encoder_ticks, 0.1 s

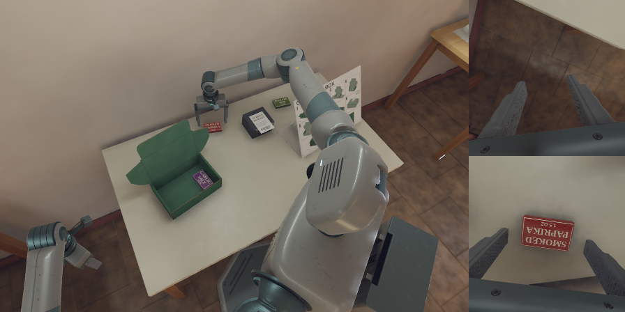R joints 82 51 -107 78 90 -66 -103, 648 -431 55, -1 0 -100, 75 66 0, 119. L joints 73 51 -78 96 79 -90 -46, 624 335 160, 0 0 -100, -100 0 0, 64. Torso joints 773. Base. Camera 147 269 1149, 24 -46 -85, -85 -52 4
2976,2624,828,2941,3068,1299,880,119,2877,2623,1161,3144,2946,1029,1530,64,773,0,0,2048

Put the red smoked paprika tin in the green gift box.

2946,2608,814,2917,3057,1343,873,116,2879,2624,1162,3145,2948,1027,1531,64,771,0,0,2048
